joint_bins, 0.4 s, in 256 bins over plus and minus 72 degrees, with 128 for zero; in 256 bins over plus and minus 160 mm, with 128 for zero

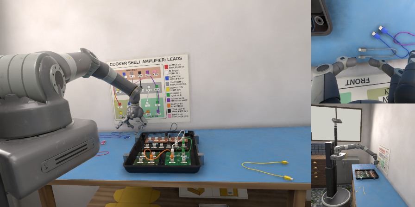R joints -37 77 -39 57 -103 -58 77, 786 289 48, 19 20 -96, -33 93 13, 29, tips 0 -28 158, 30 125 157, 0 25 160, -30 125 157. Torso joints 886. Base. Camera -128 -424 437, 85 50 -19, 49 -87 -8

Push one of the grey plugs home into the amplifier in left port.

130 131 129 125 129 128 126 50 128 128 128 128 128 128 128 128 128 128 128 128 128 128 128 128
